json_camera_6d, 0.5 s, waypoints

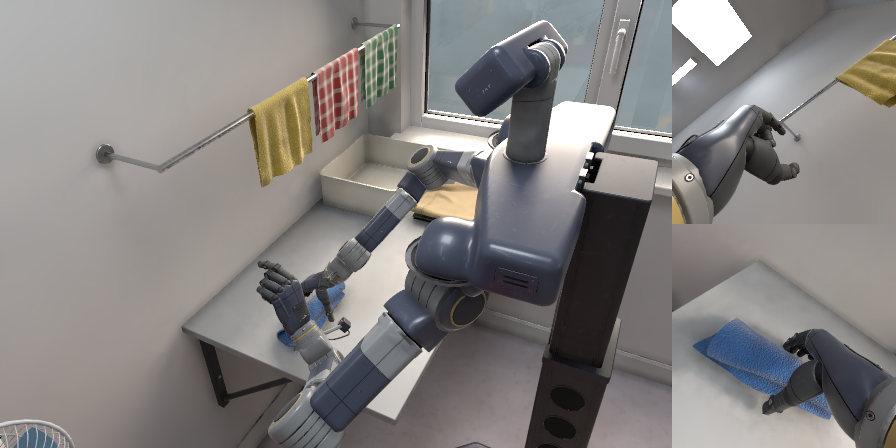R -60 242 1484, 0 89 45, -86 -23 45, 92, tips 15 -7 125, 21 100 125, 4 100 125, -12 101 122, -27 97 106. L -158 117 1159, -80 -39 47, -10 84 53, 33, tips 15 -14 124, 15 -80 125, 6 -44 74, -10 -40 66, -21 -39 59. Base. Camera 1808, -7 -83 -56
{"right": {"position": [-0.060, 0.242, 1.484], "rotation": [-0.505, 0.392, -0.769, -0.863, -0.228, 0.451], "gripper": 0.092, "thumb": [0.015, -0.007, 0.125], "index": [0.021, 0.100, 0.125], "middle": [0.004, 0.100, 0.125], "ring": [-0.012, 0.101, 0.122], "little": [-0.027, 0.097, 0.106]}, "left": {"position": [-0.158, 0.117, 1.159], "rotation": [0.598, -0.372, 0.710, -0.099, 0.845, 0.526], "gripper": 0.033, "thumb": [0.015, -0.014, 0.124], "index": [0.015, -0.080, 0.125], "middle": [0.006, -0.044, 0.074], "ring": [-0.010, -0.040, 0.066], "little": [-0.021, -0.039, 0.059]}, "base": [0.000, 0.000, 0.000]}

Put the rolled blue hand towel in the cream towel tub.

{"right": {"position": [-0.059, 0.246, 1.486], "rotation": [-0.505, 0.391, -0.769, -0.863, -0.229, 0.451], "gripper": 0.092, "thumb": [0.015, -0.007, 0.125], "index": [0.021, 0.100, 0.125], "middle": [0.004, 0.101, 0.125], "ring": [-0.013, 0.101, 0.122], "little": [-0.028, 0.101, 0.104]}, "left": {"position": [-0.158, 0.114, 1.153], "rotation": [0.594, -0.362, 0.718, -0.143, 0.831, 0.537], "gripper": 0.039, "thumb": [0.015, -0.009, 0.124], "index": [0.015, -0.084, 0.125], "middle": [0.006, -0.044, 0.074], "ring": [-0.010, -0.040, 0.065], "little": [-0.021, -0.040, 0.060]}, "base": [0.000, 0.000, 0.000]}
